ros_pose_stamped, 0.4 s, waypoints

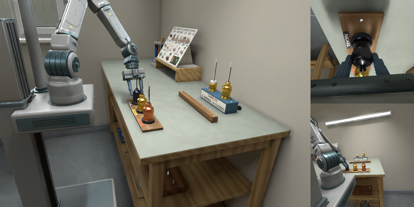R 387 51 72, 8 -49 -87, 99 15 0, 46. Base. Camera 215 -931 432, 25 89 -39, 97 -26 2
pose: {position: {x: 0.3865, y: 0.0508, z: 0.0724}, orientation: {x: 0.630, y: 0.734, z: -0.165, w: 0.193}}
gripper: {position: 0.0458}
base: {forward: 0.0000, left: 0.0000, turn_left: 0.000}

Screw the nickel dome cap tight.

pose: {position: {x: 0.3873, y: 0.0504, z: 0.0667}, orientation: {x: 0.862, y: 0.437, z: -0.231, w: 0.115}}
gripper: {position: 0.0357}
